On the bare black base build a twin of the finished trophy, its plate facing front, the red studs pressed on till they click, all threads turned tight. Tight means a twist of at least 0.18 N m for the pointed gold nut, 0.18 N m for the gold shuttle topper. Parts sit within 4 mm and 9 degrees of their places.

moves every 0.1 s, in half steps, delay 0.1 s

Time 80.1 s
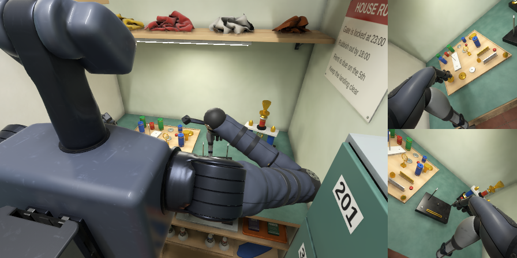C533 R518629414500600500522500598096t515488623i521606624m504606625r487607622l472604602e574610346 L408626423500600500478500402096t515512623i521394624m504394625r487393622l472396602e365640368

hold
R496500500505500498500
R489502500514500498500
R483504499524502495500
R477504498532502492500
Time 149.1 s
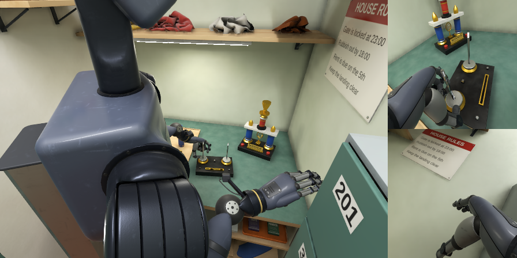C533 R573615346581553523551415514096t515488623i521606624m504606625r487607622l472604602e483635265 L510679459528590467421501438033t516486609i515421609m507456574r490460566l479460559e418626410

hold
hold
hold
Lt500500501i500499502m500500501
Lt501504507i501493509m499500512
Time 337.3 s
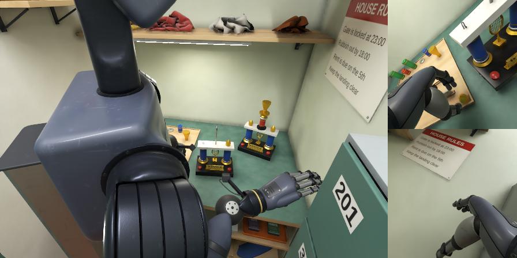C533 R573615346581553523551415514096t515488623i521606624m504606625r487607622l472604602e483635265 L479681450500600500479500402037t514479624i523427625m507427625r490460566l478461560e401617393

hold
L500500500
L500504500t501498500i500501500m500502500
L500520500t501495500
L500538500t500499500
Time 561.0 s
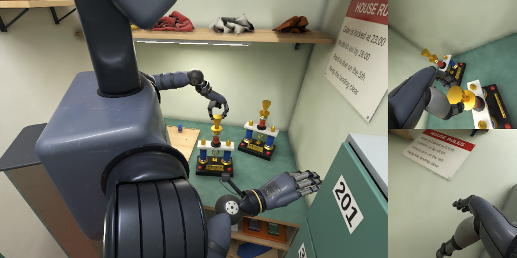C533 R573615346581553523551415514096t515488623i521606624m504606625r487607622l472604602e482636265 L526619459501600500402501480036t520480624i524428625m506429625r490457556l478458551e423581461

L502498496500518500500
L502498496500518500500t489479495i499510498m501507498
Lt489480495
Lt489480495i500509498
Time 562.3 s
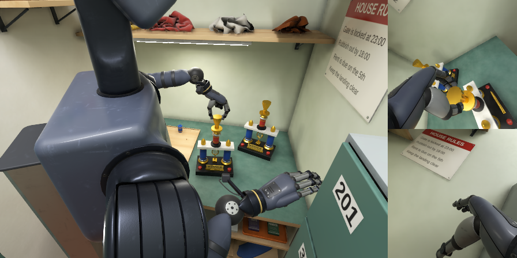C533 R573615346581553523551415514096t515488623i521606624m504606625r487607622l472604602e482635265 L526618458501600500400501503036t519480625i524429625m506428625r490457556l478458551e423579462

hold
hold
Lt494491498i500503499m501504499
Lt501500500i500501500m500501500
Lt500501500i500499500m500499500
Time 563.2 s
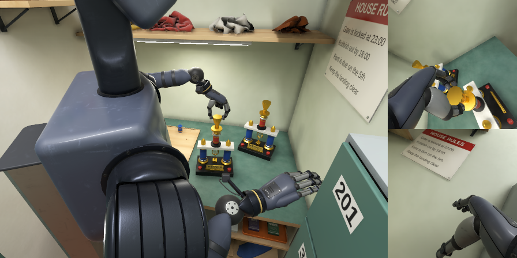C533 R573615346581553523551415514096t515488623i521606624m504606625r487607622l472604602e482635265 L526618459501600500400501504044t519484625i525425625m506425625r490457556l478458551e423579462

Lt498500500i500498500r500502503l500501503
L500500500500490500500t497499500i499499500r500502507
L500500500500472500500l501503504
L499500497500470500500r500500503l501501504
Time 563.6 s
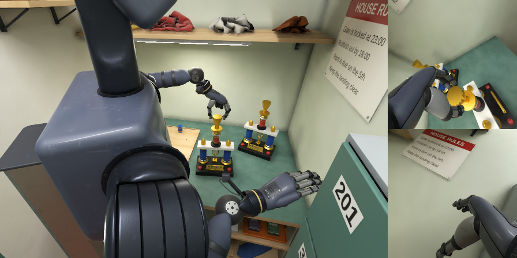C533 R573615346581553523552416514096t515488623i521606624m504606625r487607622l472604602e482635265 L526618459501600500400501498046t517484625i524423625m506423625r490459561l478460554e423580461

L501498498500484500500t499500500r500500502l500501504
Lr500500502
L500500500l500500502
Lr500500502
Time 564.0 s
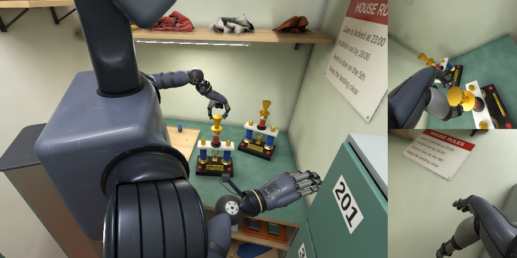C533 R573615346581553523552416514096t515488623i521606624m504606625r487607622l472604602e482635265 L526618459500600500401500488046t515484625i524423625m506423625r490459564l478461559e423580461

Lt500508500i500492500m500492500
Lt500512500i500488500m500488500
L500498500
Li500495500m500495500
hold
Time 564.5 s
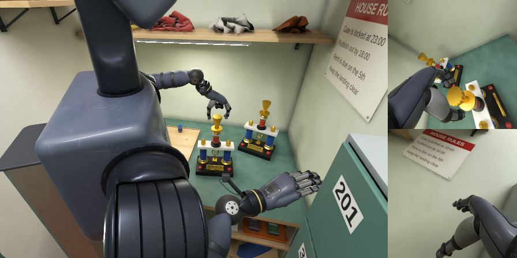C533 R573615346581553523551415514096t515488623i521606624m504606625r487607622l472604602e482635265 L526618459500600500401500488068t515495625i524412625m506412625r490459566l478461559e423580461

hold
L497488503500498500500
L490466507500496500500
L473458521500488500500
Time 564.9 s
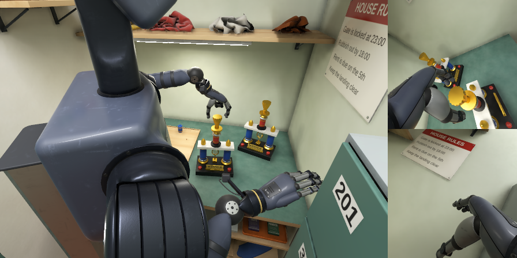C533 R573615346581553523552416514096t515488623i521606624m504606625r487607622l472604602e482635265 L525615460501600500401501486070t515496625i524411626m506411625r490459566l478461559e422580461

L449466545500476500500
L430480563499468502500
L421488570501466503500
L420494572501466503500
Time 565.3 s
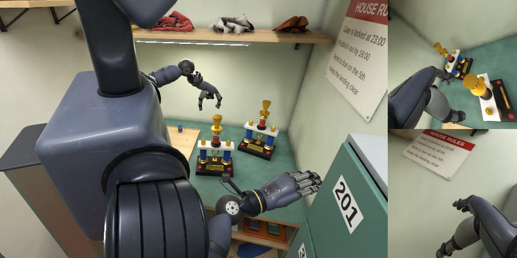C533 R573615346581553523551415514096t515488623i521606624m504606625r487607622l472604602e482635265 L512610472500600500406500466071t515496625i524411626m506411625r490459566l478461559e415590453

L420494572500464500500e465524460
L423498569500464500500
L427508566501466503500
L442520551501474503500
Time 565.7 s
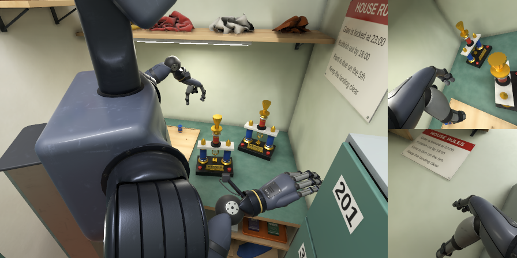C533 R573615346581553523551415514096t515488623i521606624m504606625r487607622l472604602e482635265 L495610486500600500418500443071t515496625i524411626m506411625r490459566l478461559e408595445

L469532530502486501500
L490530513
L497520503500498500500
L500508500
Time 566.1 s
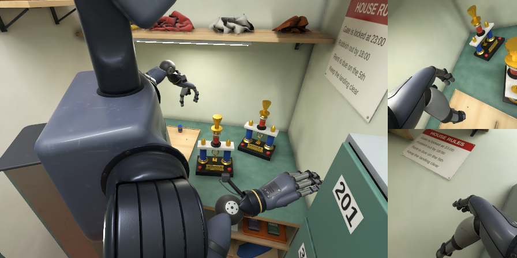C533 R573615346581553523552416514096t515488623i521606624m504606625r487607622l472604602e482635265 L491615491500600500422500437071t515496625i524411626m506411625r490459566l478461559e407598441

L500502500
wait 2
L500500500
hold
L498500499
hold
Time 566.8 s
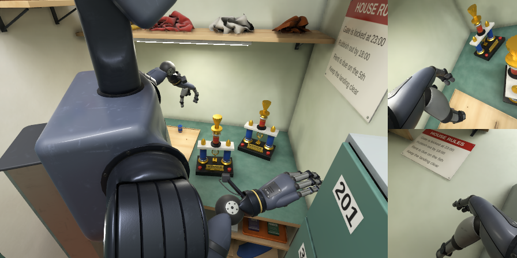C533 R573615346581553523552416514096t515488623i521606624m504606625r487607622l472604602e482635265 L491616491500600500422500437071t515496625i524411626m506411625r490459566l478461559e407598441

hold
hold
hold
hold
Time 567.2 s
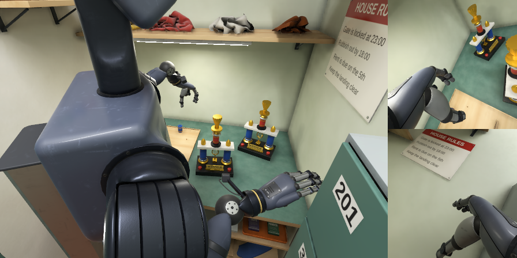C533 R573615346581553523551415514096t515488623i521606624m504606625r487607622l472604602e482635265 L490616491500600500422500437071t515496625i524411626m506411625r490459566l478461559e406598441

hold
hold
hold
hold
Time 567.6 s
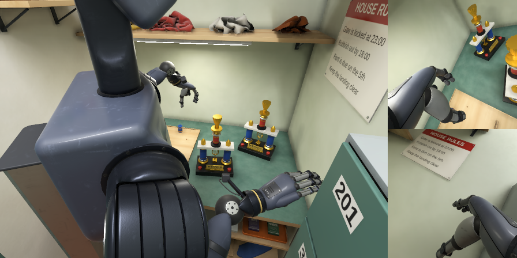C533 R573615346581553523551415514096t515488623i521606624m504606625r487607622l472604602e482635265 L490616491500600500422500437071t515496625i524411626m506411625r490459566l478461559e406598441

done
